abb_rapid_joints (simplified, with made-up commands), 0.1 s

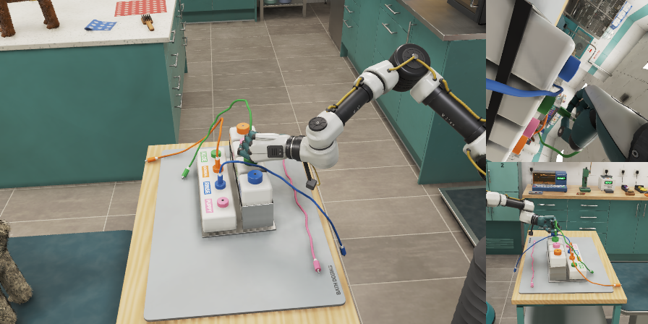R joints -3 125 98 -150 64 -157, 501 -650 1053, -8 -99 -14, 100 -9 0, 3, tips 19 34 106, 18 57 108, 7 45 62, -11 43 56, -22 42 51. Torso joints 186. Base. Camera 1109 265 1741, -45 -69 -57, -83 56 -3
MoveAbsJ [-3.0,124.6,98.3,-150.0,64.3,-156.9], v10, fine, tool0;
g_MoveTo 2.7;
Set_thumb [19.5,33.8,106.0];
Set_index [18.4,57.4,107.6];
Set_middle [6.8,45.5,62.0];
Set_ring [-10.6,43.1,55.9];
Set_little [-22.4,41.5,50.9];
Set_torso [185.9];
Set_base [0.0,0.0,0.0];

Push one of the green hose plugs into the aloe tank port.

MoveAbsJ [-3.2,125.0,97.7,-148.7,63.6,-158.2], v60, fine, tool0;
g_MoveTo 0.0;
Set_thumb [19.4,44.8,100.9];
Set_index [20.4,46.3,100.7];
Set_middle [6.8,45.4,62.1];
Set_ring [-10.8,43.2,55.9];
Set_little [-22.1,41.5,51.0];
Set_base [0.1,0.0,0.0];
